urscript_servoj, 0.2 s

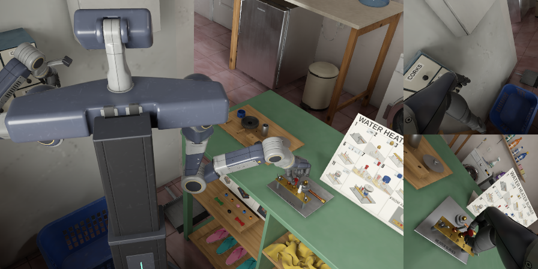R joints 56 4 48 115 16 -79 -45, 62 -581 95, -17 -16 -97, 48 -87 6, 2, tips 15 35 124, 16 59 126, 6 45 62, -10 43 56, -22 42 51. L joints 72 83 -55 125 76 -98 45, 402 260 338, 0 0 -100, -100 0 0, 96, tips 15 12 123, 21 -106 124, 4 -106 125, -13 -107 122, -28 -102 104. Torso joints 656. Base. Camera -824 -51 1102, 76 -15 -64, -17 -98 2
servoj([0.9760, 0.0696, 0.8387, 2.0047, 0.2825, -1.3874, -0.7920]) # right
rq_move(250) # right
set_thumb([0.015, 0.035, 0.124]) # right
set_index([0.016, 0.059, 0.126]) # right
set_middle([0.006, 0.045, 0.062]) # right
set_ring([-0.010, 0.043, 0.056]) # right
set_little([-0.022, 0.042, 0.051]) # right
servoj([1.2488, 1.4533, -0.9590, 2.1752, 1.3205, -1.7127, 0.7803]) # left
rq_move(0) # left
set_thumb([0.015, 0.012, 0.123]) # left
set_index([0.021, -0.106, 0.124]) # left
set_middle([0.004, -0.106, 0.125]) # left
set_ring([-0.013, -0.107, 0.122]) # left
set_little([-0.028, -0.102, 0.104]) # left
set_torso([0.656])
set_base([0.000, 0.000, 0.0000])

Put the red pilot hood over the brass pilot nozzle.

servoj([0.9759, 0.0695, 0.8387, 2.0025, 0.2823, -1.3858, -0.7923]) # right
rq_move(255) # right
set_thumb([0.015, 0.039, 0.123]) # right
set_index([0.016, 0.054, 0.125]) # right
set_ring([-0.011, 0.043, 0.056]) # right
servoj([1.2481, 1.4541, -0.9588, 2.1752, 1.3208, -1.7131, 0.7812]) # left
set_little([-0.028, -0.104, 0.102]) # left
set_base([0.000, 0.000, -0.0002])
